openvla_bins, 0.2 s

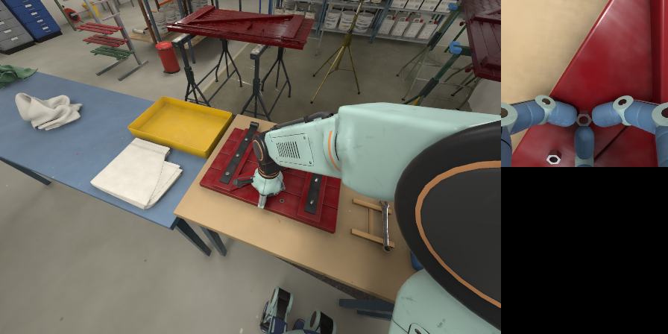R 50 99 615, 0 59 81, 30 -77 56, 15, tips 0 -17 133, 14 8 133, -12 7 133. Base. Camera 582, 0 -58 -81

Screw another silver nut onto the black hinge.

128 129 129 128 128 128 11 128 130 128 126 126 128 130 127 128 128 128 128
